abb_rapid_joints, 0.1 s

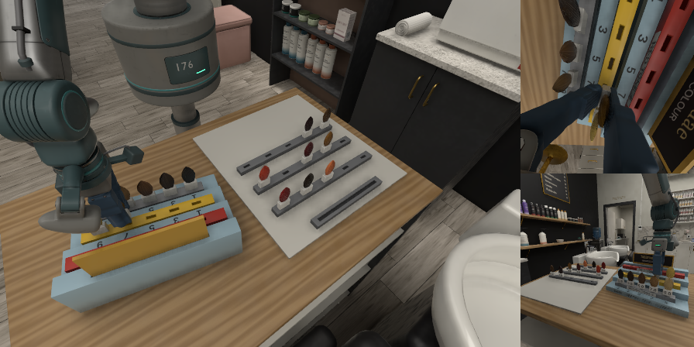R joints 33 60 77 0 43 72, 581 -362 100, 0 0 -100, 97 -26 0, 11. Torso joints 382. Base. Camera 954 -311 551, -52 40 -76, 59 80 2
MoveAbsJ [33.3,59.7,77.4,-0.1,42.6,71.9], vmax, fine, tool0;
g_MoveTo 10.9;
Set_torso [382.3];
Set_base [0.0,0.0,0.0];

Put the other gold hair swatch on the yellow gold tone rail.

MoveAbsJ [33.4,60.0,77.4,-0.1,42.4,71.9], vmax, fine, tool0;
g_MoveTo 8.2;
